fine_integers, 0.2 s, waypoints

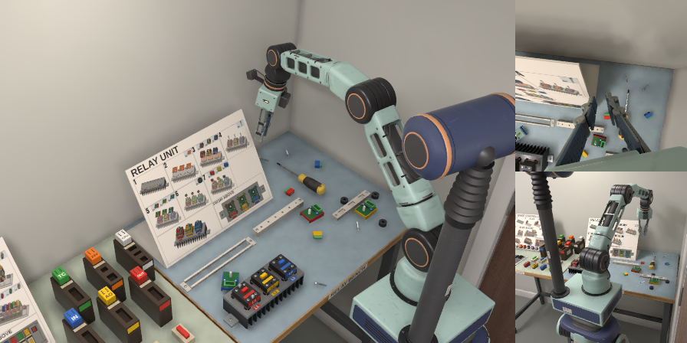R 687 -22 197, 15 9 -99, 48 -88 -1, 22. Base. Camera -496 985 1382, 58 -49 -65, -62 -78 4
68679,-2186,19668,-29888,-7560,-2564,2230,0,0,0

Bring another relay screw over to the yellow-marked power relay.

72424,-6015,19966,-29357,-8113,-3888,2230,0,0,0
